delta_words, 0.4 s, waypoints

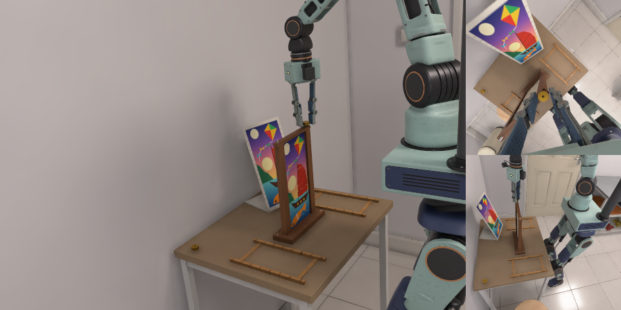R 187 361 1355, 0 100 0, 94 0 34, 31. Base. Camera 703, -4 32 95, 99 12 0

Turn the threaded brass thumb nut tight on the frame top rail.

R right 0 ccw 50
